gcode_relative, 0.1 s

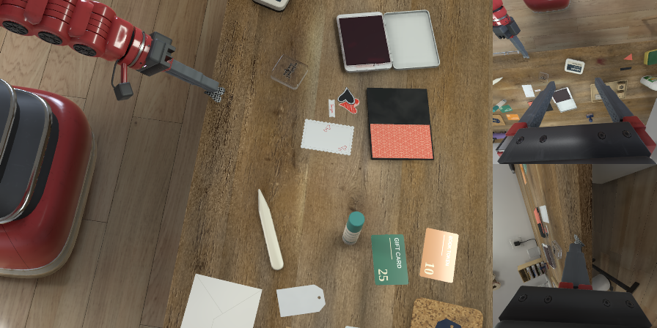R 622 -17 766, 83 0 -56, -56 18 -81, 0. L 676 225 1051, 0 0 -100, 0 100 0, 80. Camera 791 -728 2037, -6 41 -91, 99 15 0

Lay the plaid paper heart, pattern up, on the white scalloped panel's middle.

T1 G91 G1 X0.4 Y0.0 Z2.5 A0.0 B0.0 C0.0 S0.4
